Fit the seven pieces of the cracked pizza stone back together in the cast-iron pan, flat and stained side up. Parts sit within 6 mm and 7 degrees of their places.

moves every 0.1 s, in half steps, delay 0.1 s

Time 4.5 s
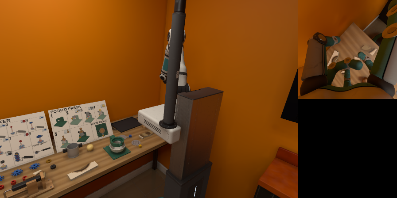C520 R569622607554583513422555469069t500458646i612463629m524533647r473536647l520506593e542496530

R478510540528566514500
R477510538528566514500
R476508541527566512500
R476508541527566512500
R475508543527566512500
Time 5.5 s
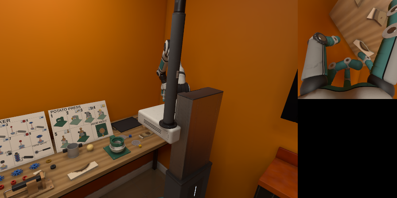C520 R555627631537593495452523585069t500458646i612463629m524533647r473536647l520506593e541512549

R483504546522568515500
R484502548520568515500
R485500550518566516500
R489498550517566519500
R492498551517564519500
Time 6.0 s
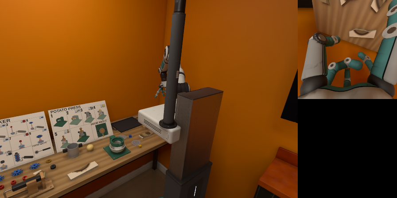C520 R550628644519598493510505599069t500458646i612463629m524533647r473536647l520506593e543522556

R495496550514560518500
R497496545512554517500
R501494537511544515500
R499494529510534513500
R501494517506522508500
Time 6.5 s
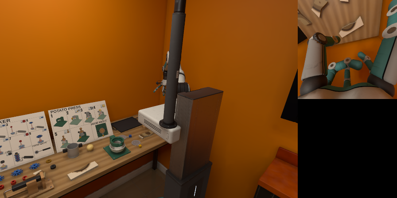C520 R549628656502600499553500585069t500458646i612463629m524533647r473536647l520506593e547530561

R499496509502512506500
hold
R499498498503502501500
hold
hold
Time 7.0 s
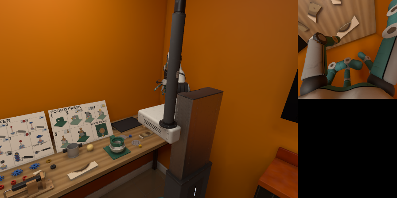C520 R548628658500600500558500581069t500458646i612463629m524533647r473536647l520506593e548530561

hold
hold
R500496496
R499496494
hold
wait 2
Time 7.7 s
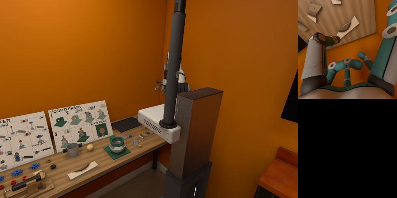C520 R548627657500600500558500581069t500458646i612463629m524533647r473536647l520506593e548530561

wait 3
R501500497
R501506497e499514503
R498518496e498524501
R498528496e498534501
R498538496e499542503
R501546497e499548503
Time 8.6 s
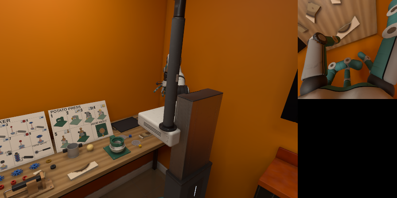C520 R548635657500600500558500581069t500458646i612463629m524533647r473536647l520506593e548536561

R501552497e500552504
R501548497e499550503
R500544496e499548503
R498542496e498548501
R499542498e499548503
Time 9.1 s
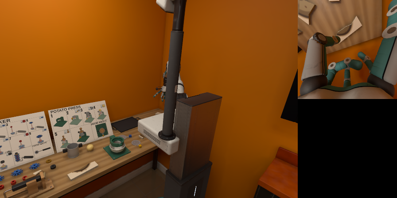C520 R548649657500600500558500581069t500458646i612463629m524533647r473536647l520506593e548549561

R499542498e499548503
R501542497e499546503
R500540496e500544500
R500542496e498546501
R499542498e499548503
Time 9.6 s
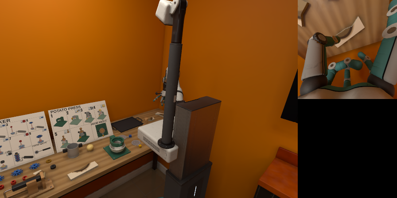C520 R548659657500600500558500581069t500458646i612463629m524533647r473536647l520506593e548561561

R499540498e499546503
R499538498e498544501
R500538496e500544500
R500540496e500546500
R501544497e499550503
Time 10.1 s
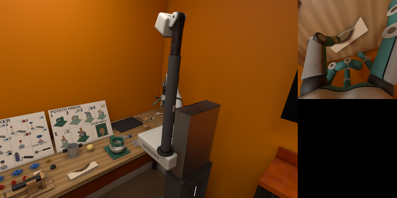C520 R548671657500600500558500581069t500458646i612463629m524533647r473536647l520506593e548573561

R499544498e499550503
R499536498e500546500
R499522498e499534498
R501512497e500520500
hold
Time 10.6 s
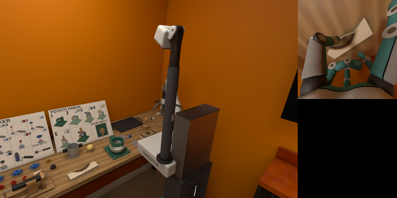C520 R548679657500600500558500581069t500458646i612463629m524533647r473536647l520506593e548582561

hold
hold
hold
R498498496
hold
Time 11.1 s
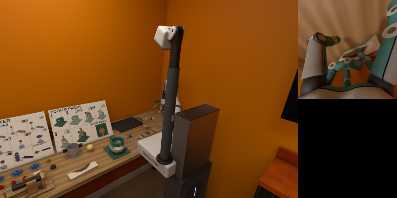C520 R548680657500600500558500581069t500458646i612463629m524533647r473536647l520506593e548582561

hold
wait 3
R499488487502500499500
R496478476506500499500
R493470457515498500500
R489468444522498499500
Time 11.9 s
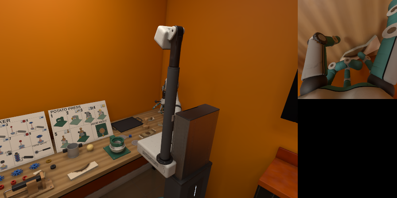C520 R548676653500600505558496581069t500458646i612463629m524533647r473536647l520506593e547573556

R488466437526498500500
R483464435530498500500
R478460433538498501500
R466452445536496502500
R455444461527494502500
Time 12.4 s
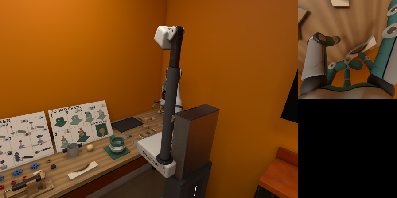C520 R543667639499595532557474578069t500458646i612463629m524533647r473536647l520506593e546549532

R451454473519494503500
R458470479516494502500
R471490484512496502500
R486504488505498502500
R497508493
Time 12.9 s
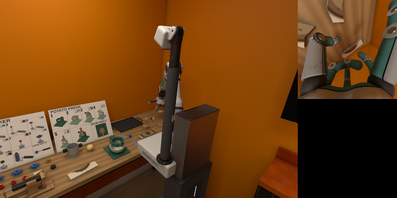C520 R533659633496589546554463576069t500458646i612463629m524533647r473536647l520506593e543544522

R501504497
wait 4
R502498499
hold
R502498499
hold
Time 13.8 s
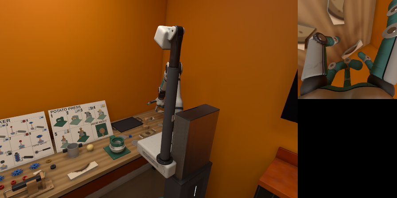C520 R533660633495589546554463576069t500458646i612463629m524533647r473536647l520506593e543544523

hold
B500497500
B501486500
B501471500
B502459500
B502456500
B501464500
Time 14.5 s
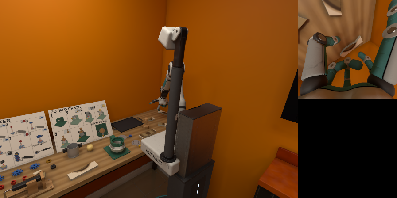C520 R545661644495589546554463576069t500458646i612463629m524533647r473536647l520506593e555544533

B500481500
hold
hold
hold
R507502501500500500500
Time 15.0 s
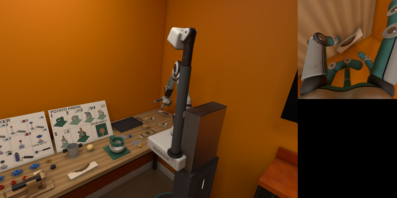C520 R548660646495588546553463576069t500458646i612463629m524533647r473536647l520506593e559544536

hold
R502498499
hold
hold
hold
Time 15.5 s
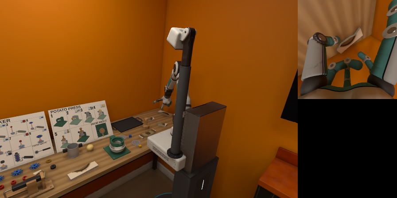C520 R548660646495589546553463576069t500458646i612463629m524533647r473536647l520506593e559544536

R503492507496500500500
R502490519491500499500
R489518526484498498500
R474550531475496498500
R464558544466496497500
R465548554462498497500
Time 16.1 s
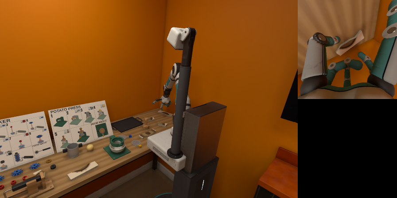C520 R545666652496595532551474582069t500458646i612463629m524533647r473536647l520506593e556553550

R472538558466498497500
R479532557471498497500
R483524553475500498500
R486524548481500497500
R491520534490500498500
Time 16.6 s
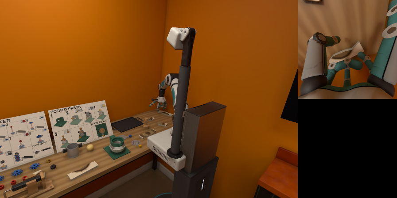C520 R538676666499600503550497587069t500458646i612463629m524533647r473536647l520506593e552579571

R494516518496500500500
R499506507
hold
R499498498
hold
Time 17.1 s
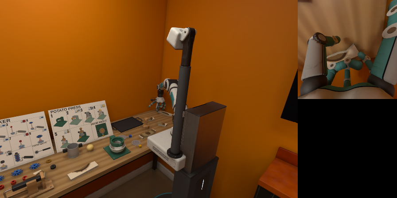C520 R537679670500600500550500587069t500458646i612463629m524533647r473536647l520506593e551585574

R499498498
hold
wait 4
Rt500483502m506508502r494509501
hold
Rt500484501m506508502
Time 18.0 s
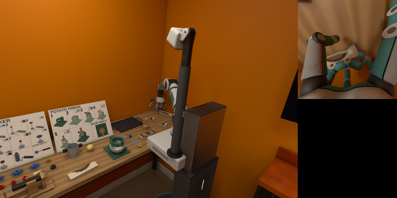C520 R537679670500600500550500587086t500446648i612463629m527538648r470542648l520506593e551585574

Rt500489499m505506500r494509500
Rm504506500r494509500
Rm504505499r494509500
Rm504505499r494508499
Rm504505499r495507500
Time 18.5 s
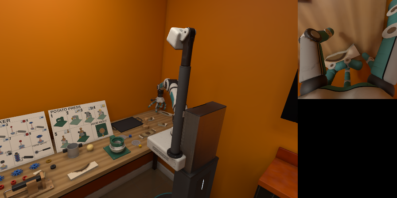C520 R537679670500600500550500587110t500435647i612463629m534547648r461554648l520506593e551585574

Rm504506499r496505500
Rm504506499r497504500
Rm503504499r497504500
Rr497504500
R501500497
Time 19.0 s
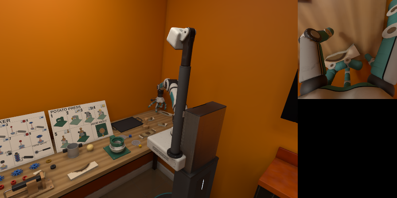C520 R537679670500600500550500587120t500435647i612463629m538552647r456561648l520506593e551585574

R506506499r497503500
R511514500r497503500
R508520499r497503500
R504524498r498503500
R502524499r498504500
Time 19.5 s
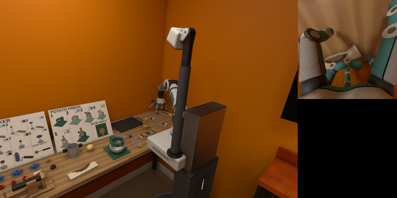C520 R538684671500600500550500587125t500435647i612463629m539553647r452565648l520506593e552587575

R501522497r498504500
R501516497r497504499
R501508497r497503499
R499502494
R498498490
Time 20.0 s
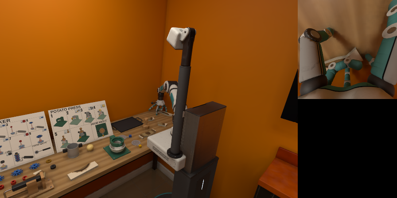C520 R538688670500600500550500587129t500435647i612463629m539553647r449570647l520506593e552588576

R497496482
R498498475
R497498468
R496498465
R494498461
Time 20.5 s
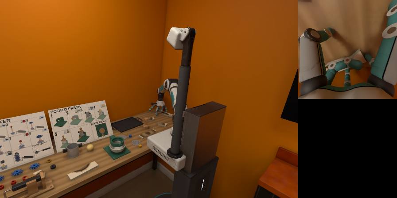C520 R538688664500600500550500587130t500435647i612463629m539553647r448572646l520506593e551581573

R494498461r500497501
R494498461r500495501
R495498463r500494501
R495498467
R497498473r501496501
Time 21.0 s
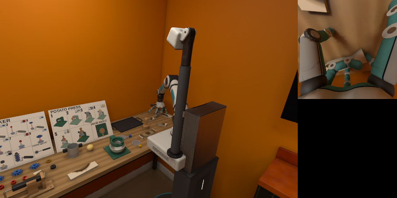C520 R536688655500600500550500587129t500435647i612463629m539553647r448569647l520506593e551574568

R498496479r501498501
R498496486m499500500r501501501
Rm498500500r502501501
Rr502503501
R503494501m498500500r501502500
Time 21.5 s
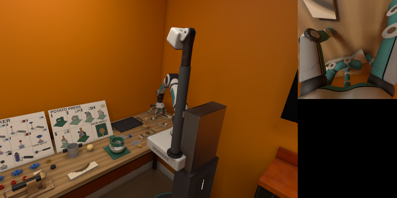C520 R536688652500600500550500587129t500435647i612463629m539553647r449571648l520506593e550572567

R503488503m498500500r499501499
R503478503
R502470499m498499500
R506466498502500499500m500499500r499500500
R512468497506502499500m501500500
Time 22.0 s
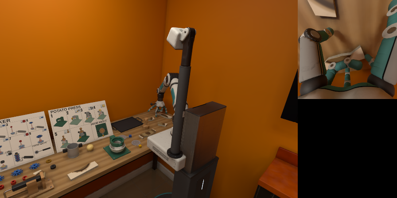C520 R536683653500600501550500587129t500435647i612463629m537553647r449572647l520506593e551569565

R531464496519506503500
R550464494526510504500m501500500
R561470496512512502500
R562486497491514499500
R549502503482512499500
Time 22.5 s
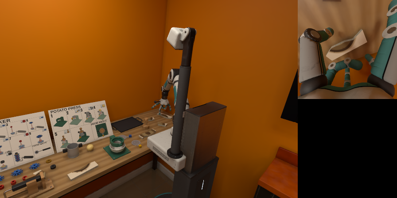C520 R549675653499600510558493581130t500435647i612463629m538553647r448572647l520506593e557562559

R535512500480508500500
R519516498487504499500
R510514498
R503506497
hold
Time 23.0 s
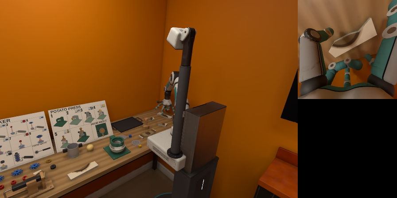C520 R554679653500600500561500579130t500435647i612463629m538553647r448572647l520506593e559567564

R499498498
hold
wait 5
Rt500517500m494491500r501498500
Rr506491504
Rt500516499m494492500r506491503
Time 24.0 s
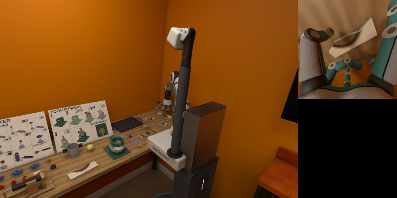C520 R554679653500600500561500580121t500443647i612463629m536549647r449570647l520506593e559567564

Rt500510499m495493500r506491503
Rm495494500r507491503
Rt500504500m496494500r507491502
Rm496494500r507491502
Rm496494500r506492501
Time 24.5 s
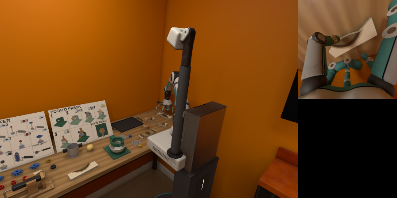C520 R554679653500600500561500580092t500457646i612463629m528539647r459557652l520506593e559567564

Rm496494500r505493501
Rm497496500r504495500
Rr503496500
hold
R499500498r502497499
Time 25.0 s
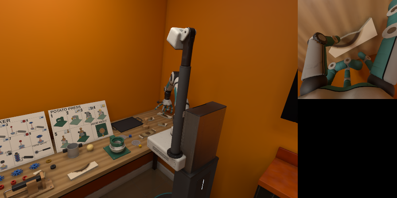C520 R554679653500600500561500580080t500457647i612463629m524533647r465548653l520506593e559567564

R497506499500502500500
R496512502500504500500r502497499
R493520505500510500500r502497499
R492528506500512500500r502497499
R493528503500508500500r502497499
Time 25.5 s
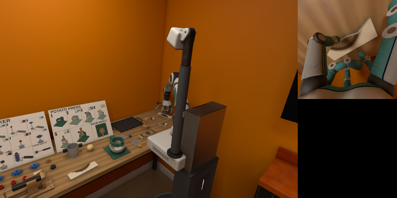C520 R552684654500600500565500576076t500457647i612463629m524533647r468544651l520506593e558570566

R498520501502504499500r502497499
R501514497r502497499
R501508497r502497499
Rr502497499
Rr502497499
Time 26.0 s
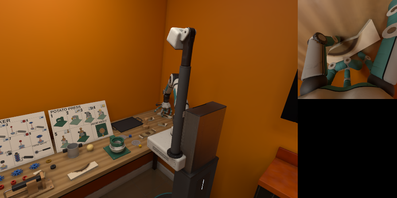C520 R552688654500600500567500575072t500457647i612463629m524533647r471539649l520506593e558572567

Rr502497499
Rr502498499
Rt500509500m497496501r505493498
Rr506493499
Rt500509500r505493499
Rm496495500r504494500
Rt500506500m496494499r504494499
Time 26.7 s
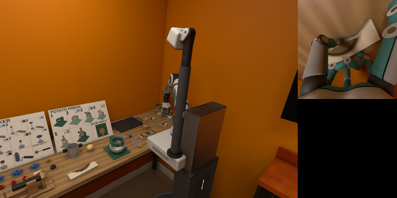C520 R552688654500600500567500575057t500465647i612463629m521529648r478531648l520506593e558572567

Rt500507499m496494499r504494499
Rt500509498m495493498r504494498
Rt500510497m495493498
Rt500511496m495492497
Rt500512495m495491497
Rt500513494
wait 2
R499496498
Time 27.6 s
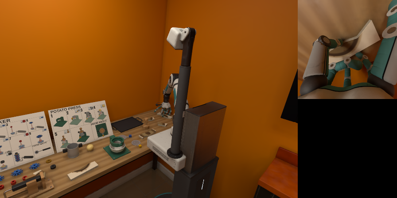C520 R552688654500600500567500575053t500467647i612463629m519528648r479530648l520506593e558571567

R499490498
R502482499
R501472497
R496468491500496500500
R488464481502488499500
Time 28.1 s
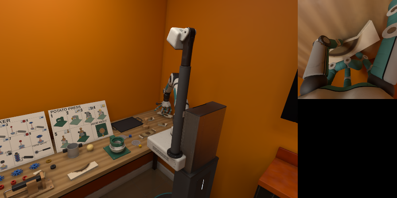C520 R552683654500600500566500575053t500467646i612463629m519528648r479531648l520506593e558569566

R468456461509470501500
R451450441518454501500
R441450429526448500500
R439458428530446498500
R435466434532446497500
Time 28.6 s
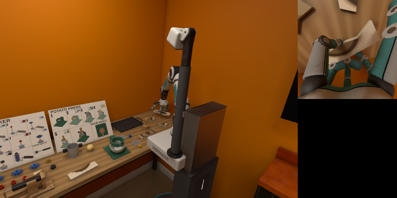C520 R539672640497598518532484593053t500468646i612463629m519528648r479531648l520506593e554551547

R435470439531446496500
R432472442533446495500
R430474443532444493500
R424476444529442492500
R417476444524440490500
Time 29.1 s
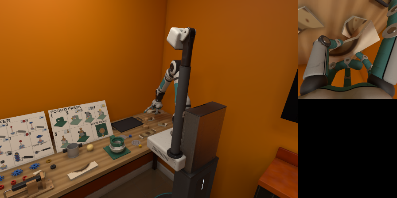C520 R520665625487590542482456588053t500468646i612463629m519528648r479531648l520506593e552541527

R411478445518438486500
R407480444514436483500
R403482446512434482500
R400482449511434480500
R401486451508434479500
